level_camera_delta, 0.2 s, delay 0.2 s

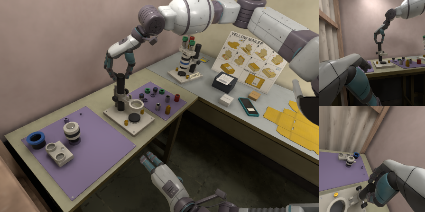R -112 423 665, 1 100 -1, -99 1 -15, 28, tips 21 33 153, 34 82 154, 9 81 154. L 87 605 341, -5 73 68, 78 46 -43, 119, tips 21 14 152, 30 -130 154, 6 -130 154. Base. Camera 636, 8 65 75, 99 -13 0

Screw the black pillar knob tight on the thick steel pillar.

R499499499501572500485t502518495i499491498m500493497 L500500500t500500500i500500500m500500500 B500500500
